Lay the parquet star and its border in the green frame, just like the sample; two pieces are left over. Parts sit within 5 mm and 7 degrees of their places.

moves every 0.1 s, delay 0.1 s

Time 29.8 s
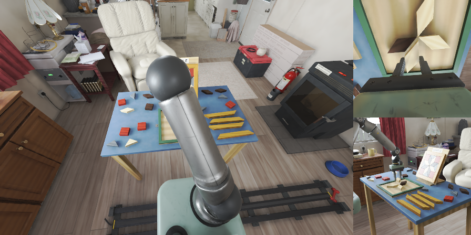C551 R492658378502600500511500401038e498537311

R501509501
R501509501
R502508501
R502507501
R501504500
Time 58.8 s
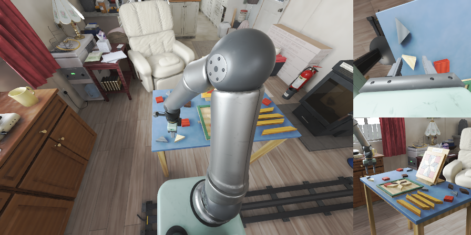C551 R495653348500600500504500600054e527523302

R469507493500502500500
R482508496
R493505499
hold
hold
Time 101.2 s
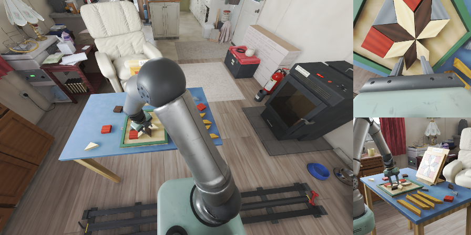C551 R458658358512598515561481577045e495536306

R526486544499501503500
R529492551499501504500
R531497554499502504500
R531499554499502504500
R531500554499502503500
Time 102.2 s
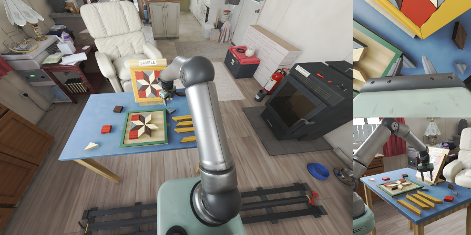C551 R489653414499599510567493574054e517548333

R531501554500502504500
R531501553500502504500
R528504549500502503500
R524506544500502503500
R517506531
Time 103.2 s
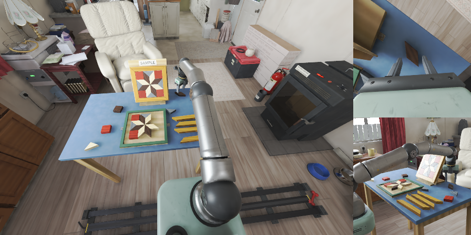C551 R509657449491599509571500571054e529585356

hold
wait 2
R500505501
R499510501
R499514501
R500515501
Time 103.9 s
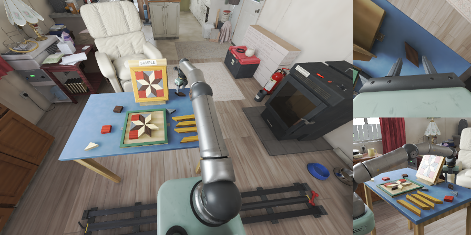C551 R509659449491599509571500571054e528586356

R500513501
R500510500
hold
R501503500
hold
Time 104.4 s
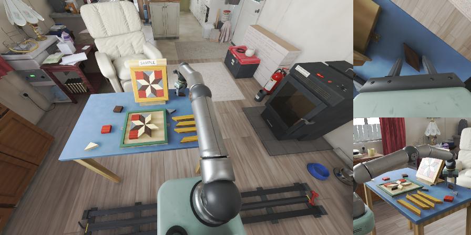C551 R508665450491599509571500571054e528589357

R500500500500500500478
hold
hold
hold
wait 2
R500494500
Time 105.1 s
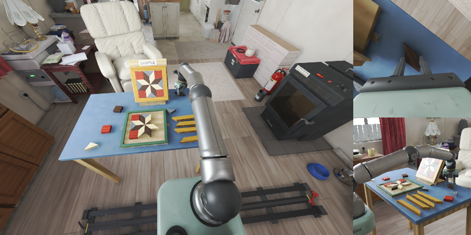C551 R509665450491599509571500571037e528589357

R500486498500499500500
R501478490500497500500
R501474480500494500500
R499477465500490500500
R497485452499487500500
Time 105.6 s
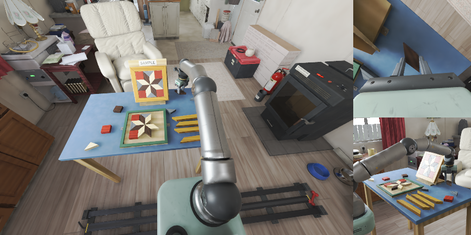C551 R509655443491599509566499575037e530577353

R493492445499485500500
R487497444499484500500
R480500446499484500500
R475500448499484500500
R470500450499484500500
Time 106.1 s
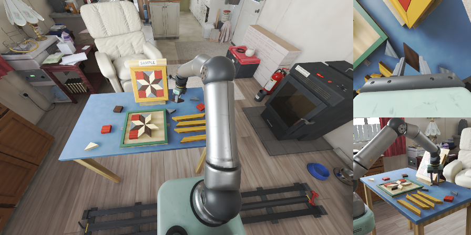C551 R502652414489599506541500591037e534550338

R467500453499484500500
R463500457500484500500
R459500460500484500500
R457501462499484500500
R456502465499484500500
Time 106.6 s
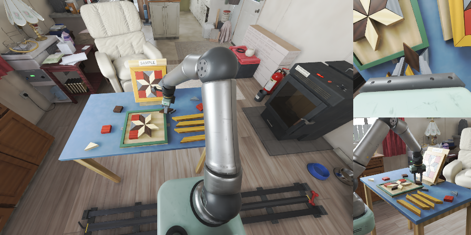C551 R482652389488599502512500599037e529539328

R458503470500485500500
R463504475500487500500
R475506484500492500500
R487507492500496500500
R495505497
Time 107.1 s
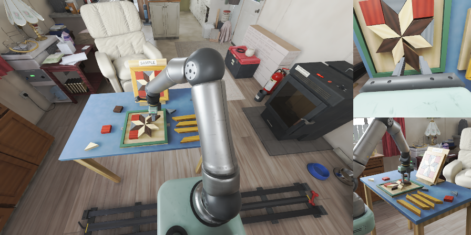C551 R464654376488599499489500599037e520539325

hold
hold
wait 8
R500502500
R501505500
R501508500
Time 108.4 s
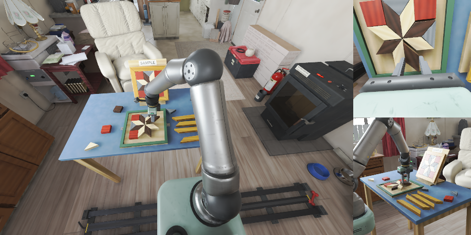C551 R463655375488599499489500599037e519540326

R500509500
R497509499
R496508498
R496507498
R497504499
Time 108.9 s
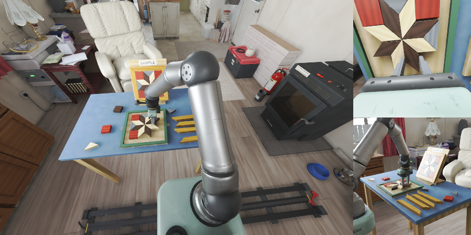C551 R463660375488599499488500599037e518542328

R498502499
R499501500500500500510
R500501500500500500507
R500500500
hold
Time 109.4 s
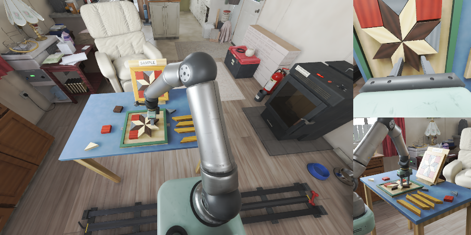C551 R462662375488599499489500599047e517543328

hold
hold
R501492501
R504485503
R517483514500503498500
R530486526500506496510
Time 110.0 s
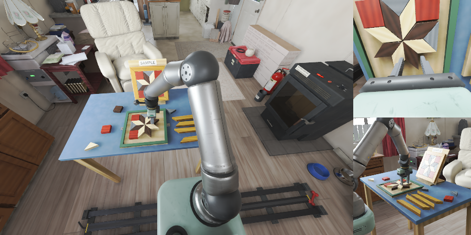C551 R462658375488599499488500599044e518541327

R540491535500508496500
R544496539500508495500
R543502538500508495500
R537505533500507495500
R527506523500505496500
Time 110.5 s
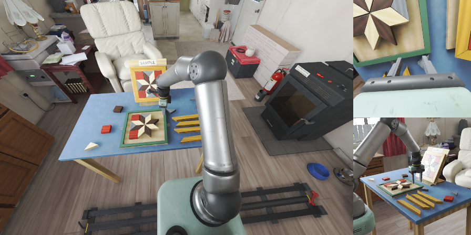C551 R483654394496600500502500600054e524543331

R516507513500503498500
R507504505
R502502502
hold
hold
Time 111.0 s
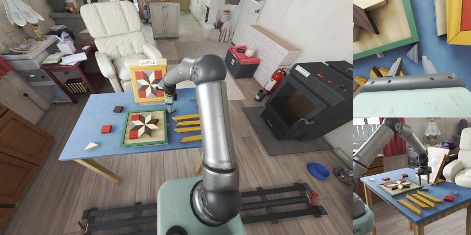C551 R491657401500600500508500600054e526547335

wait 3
R499504500
R499509500
R500514500
R500515500
R500513500
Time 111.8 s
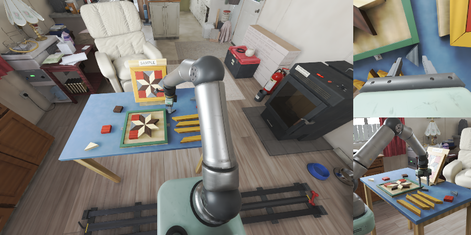C551 R491661401500600500508500600054e525549336

R500510500
hold
R500502500
R500501500500500500479
hold
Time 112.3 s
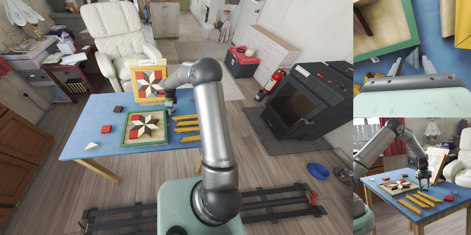C551 R491665401500600500508500600054e525551338

hold
hold
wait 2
R500494500
R500487500
R500483500
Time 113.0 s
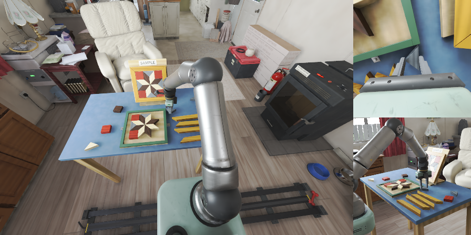C551 R491663401500600500508500600037e525550337

R500483500
R500484499500501500500
R498486497500504500500
R492488489500514500500
R486490481500524500500
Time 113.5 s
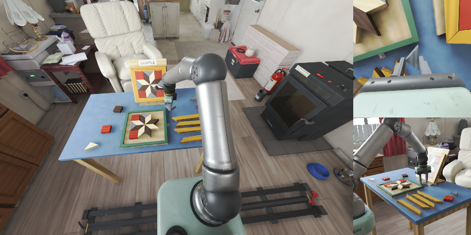C551 R490655400500600500513500599037e526546334

R482493476500531500500
R480497473499535500500
R479499472499537500500
R479500472500538500500
R479501472500538500500
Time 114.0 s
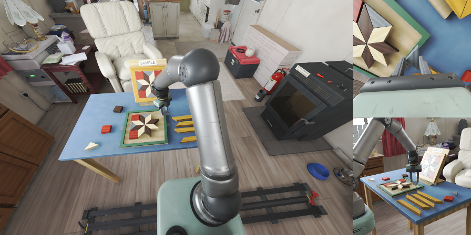C551 R480652386500600500569500572037e517539324

R480501472500537500500
R482502475499533500500
R484504479499528500500
R489507486500520500500
R494507492500511500500
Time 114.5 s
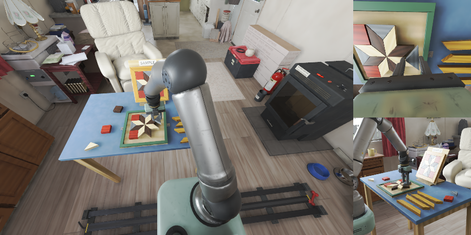C551 R470654372500600500598500519037e507535315

R499505497500505500500
R499502499
hold
hold
hold
hold
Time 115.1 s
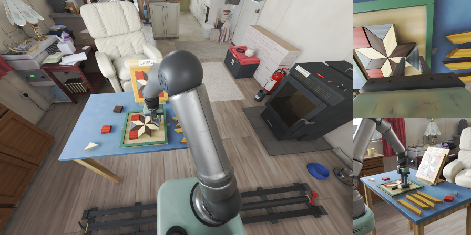C551 R469656370500600500599500512037e505536314

hold
R501502500501499500500
R501505500502499500500
R500507500
R500509500
R499510500
R498509500
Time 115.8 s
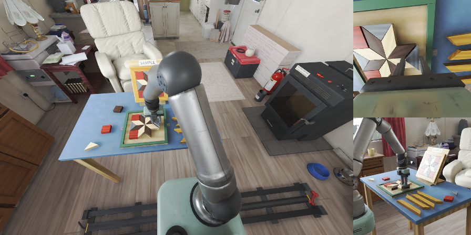C551 R469658371500600502599500513037e504537315

R497506500
R498504500
hold
R500501500500500500510
R500501500500500500507
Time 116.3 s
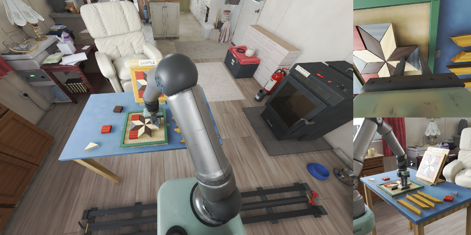C551 R469662371500600502599500513037e503538316

hold
hold
hold
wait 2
R500492500
R503485501500501500500
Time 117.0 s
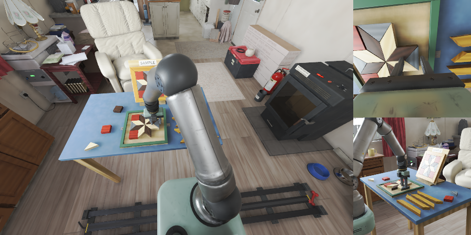C551 R469662370500600502599500513044e503538316

R517483509500506500500
R533484517500512500526
R545487523500517500500
R551492526499519500500
R554497529499520500500
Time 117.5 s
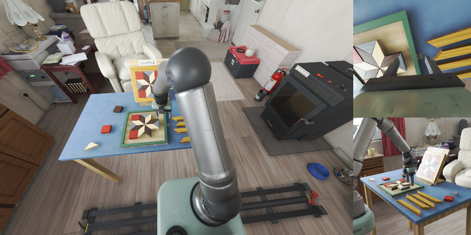C551 R484653379500600502600500492070e509535315

R554500529500520500500
R554500528500520500500
R554500528500520500500
R554500528500519500500
R553500528500519500500
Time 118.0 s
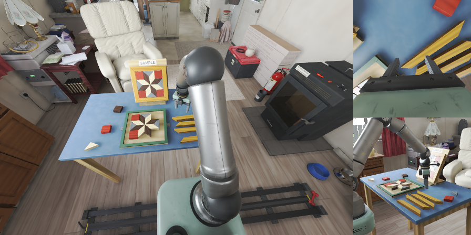C551 R514653395500600501589500455070e519537323

R553501528500520500500
R553502527500520500500
R549504525500518500500
R542507522500515500500
R529508515500510500500
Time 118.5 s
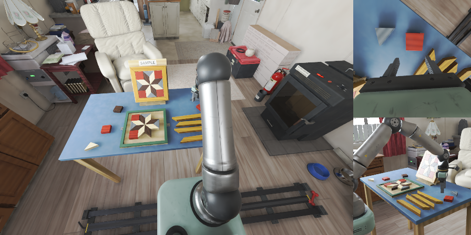C551 R542654410500600500568500427070e529545334

R517507508500506500500
R507504504
hold
R499500500501500500500
hold
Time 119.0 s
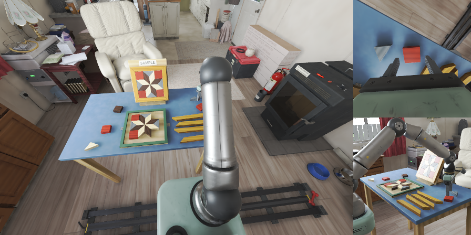C551 R548657413500600500562500421070e532550338

hold
hold
hold
R500505500
R499510500
R499514500
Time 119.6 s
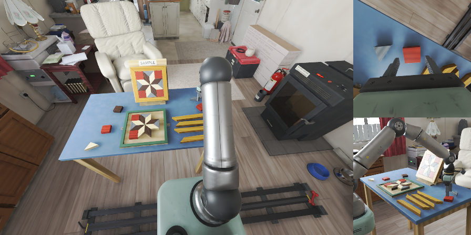C551 R548658413500600500562500421070e532550338

R500515500
R500513500
R500509500
R500506500
hold
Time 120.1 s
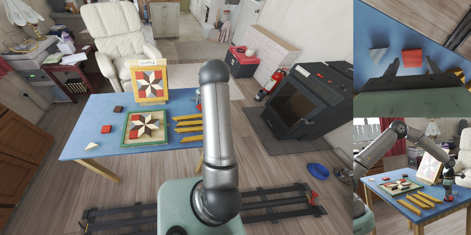C551 R548665413500600500562500421070e532553341

hold
R500500500500500500480
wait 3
R500500500500500500496
hold
hold
R500493500
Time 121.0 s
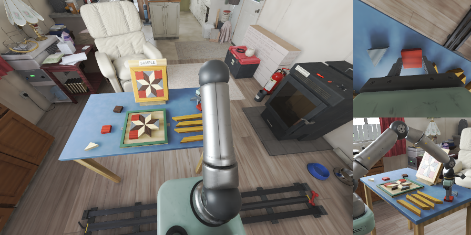C551 R548665413500600500562500421054e532554341

R498484499500501500500
R488476496500503500500
R475473492499505500500
R459478488499507500500
R448487485500510500500
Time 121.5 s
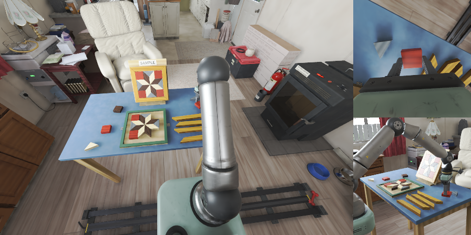C551 R542656411500600500558500419054e529548336

R442495483500511500500
R442498483500511500500
R442499483500511500500
R441500483500511500500
R441500483500510501500
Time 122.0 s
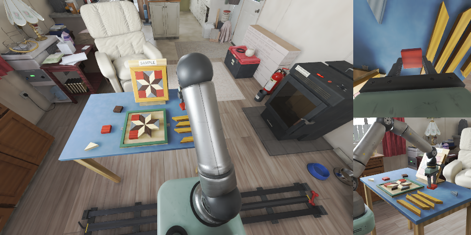C551 R512652402500600500541500409054e513543327

R442500483499510501500
R443500482499511500500
R443501483500511500500
R446503485500510500500
R454505487500509500500
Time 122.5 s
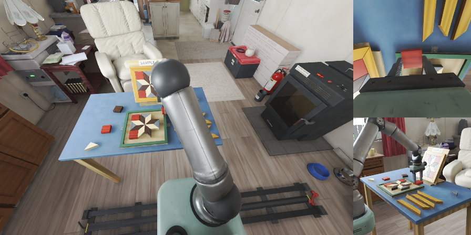C551 R480652392500600500521500402054e497543319

R469507491500506500500
R484506495500503501500
R494505498
hold
hold
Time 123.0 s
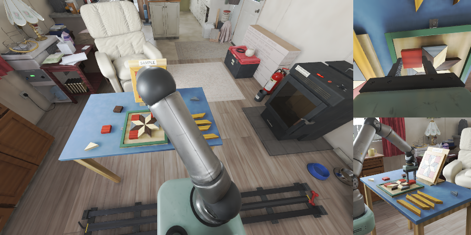C551 R465655387500600499512499401054e490547316

hold
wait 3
R500502500501500499500
R500505500501500498500
R500508499
R500509500
